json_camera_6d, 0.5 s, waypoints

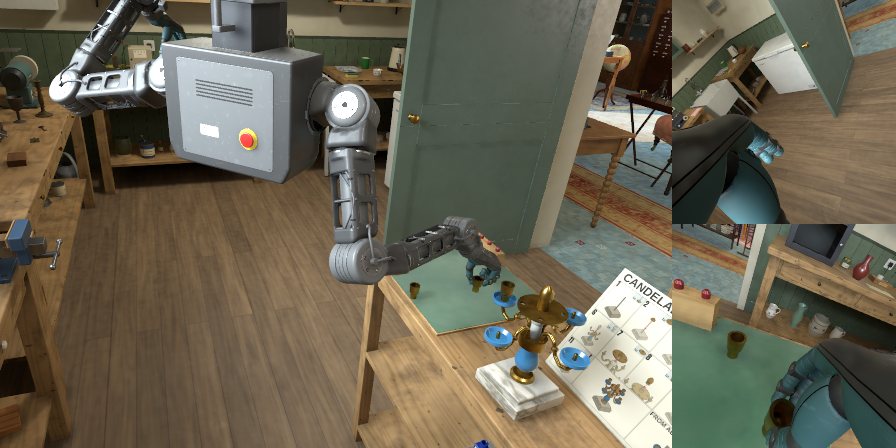R 409 162 1440, -8 79 61, 99 1 12, 20, tips 15 29 124, 25 64 125, 6 64 125, -10 41 57. L -516 -536 1599, -6 89 46, -43 39 -81, 96, tips 15 12 123, 21 -106 124, 4 -106 125, -13 -107 122. Base. Camera 861, 6 -89 -46
{"right": {"position": [0.409, 0.162, 1.440], "rotation": [-0.089, -0.612, 0.786, 0.993, 0.009, 0.119], "gripper": 0.020, "thumb": [0.015, 0.029, 0.124], "index": [0.025, 0.064, 0.125], "middle": [0.006, 0.064, 0.125], "ring": [-0.010, 0.041, 0.057]}, "left": {"position": [-0.516, -0.536, 1.599], "rotation": [0.900, 0.249, -0.357, -0.431, 0.390, -0.814], "gripper": 0.096, "thumb": [0.015, 0.012, 0.123], "index": [0.021, -0.106, 0.124], "middle": [0.004, -0.106, 0.125], "ring": [-0.013, -0.107, 0.122]}, "base": [0.000, 0.000, 0.000]}

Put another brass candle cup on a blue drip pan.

{"right": {"position": [0.517, 0.147, 1.364], "rotation": [-0.090, -0.612, 0.786, 0.993, 0.008, 0.120], "gripper": 0.006, "thumb": [0.016, 0.042, 0.121], "index": [0.023, 0.057, 0.124], "middle": [0.006, 0.058, 0.122], "ring": [-0.010, 0.043, 0.056]}, "left": {"position": [-0.515, -0.535, 1.599], "rotation": [0.900, 0.249, -0.357, -0.430, 0.390, -0.814], "gripper": 0.096, "thumb": [0.015, 0.012, 0.123], "index": [0.021, -0.106, 0.124], "middle": [0.004, -0.106, 0.125], "ring": [-0.013, -0.107, 0.122]}, "base": [0.000, 0.000, 0.000]}
